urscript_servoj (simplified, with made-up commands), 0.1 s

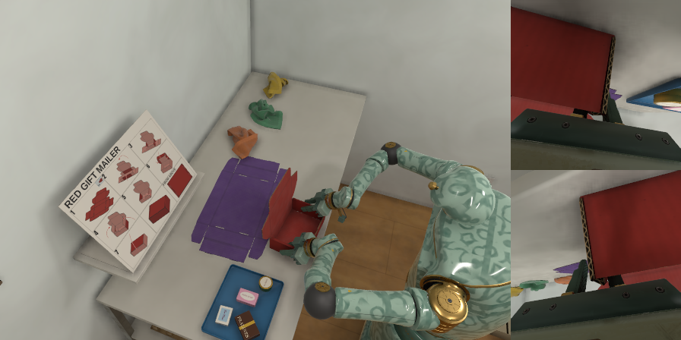R joints 82 32 -89 111 50 -95 112, 603 -101 45, 75 1 -67, -3 100 -1, 30. L joints 109 29 -121 114 52 -82 132, 595 124 43, 74 0 -67, -1 100 -1, 21. Torso joints 215. Base. Camera 347 818 1296, 32 -59 -74, -88 -47 0
right: servoj([1.4351, 0.5533, -1.5479, 1.9293, 0.8678, -1.6537, 1.9573])
right: rq_move(184)
left: servoj([1.8943, 0.5130, -2.1082, 1.9865, 0.9144, -1.4228, 2.3122])
left: rq_move(206)
set_torso([0.215])
set_base([0.000, 0.000, 0.0000])

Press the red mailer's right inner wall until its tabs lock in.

right: servoj([1.4357, 0.5553, -1.5486, 1.9290, 0.8683, -1.6545, 1.9562])
left: servoj([1.8854, 0.4696, -2.0933, 1.9639, 0.9466, -1.4497, 2.3209])
left: rq_move(255)
set_base([0.000, 0.000, 0.0001])
